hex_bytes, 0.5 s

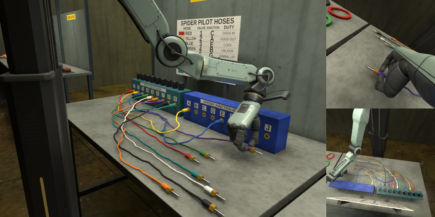R 287 379 763, 12 99 -8, -82 5 -57, 3, tips 22 40 128, 24 70 131, 8 54 76, -14 52 68. Base. Camera 415, 0 29 96, 100 0 0

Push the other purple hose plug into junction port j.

83A7E16EC8AF8166ECFFF800800800800800800800800800800800800800800800
